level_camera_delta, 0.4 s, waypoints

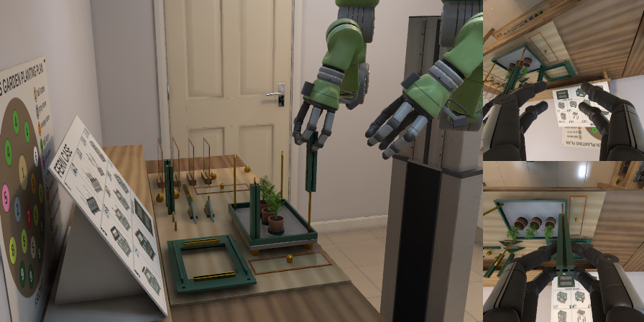R 150 265 1095, -34 94 -10, 26 -1 -97, 13, tips 19 -13 146, 18 16 146, -18 5 142, -18 -5 142. L 265 215 889, -63 76 12, -19 0 -98, 52, tips 18 34 147, 18 -33 146, -18 -33 146, -18 34 146. Base. Camera 550, 0 27 96, 100 1 0

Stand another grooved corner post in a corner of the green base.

R500561500500500500487t499529484i500457471m500469478r500531478 L500500500500500500501t500499499i500500500m500500500r500500500 B500500500
